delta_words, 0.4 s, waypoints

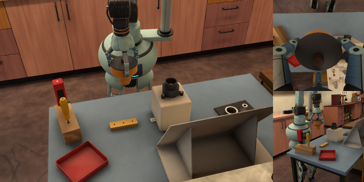R -71 641 1005, 1 100 0, 95 -1 -31, 105, tips 0 -62 147, 52 30 147, -52 30 147. Base. Camera 886, -2 61 79, 100 3 0

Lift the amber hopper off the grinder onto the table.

R left 25 down 94 away 7 tipleft 1 close 15t500519500i474486498m526486498 B500500500
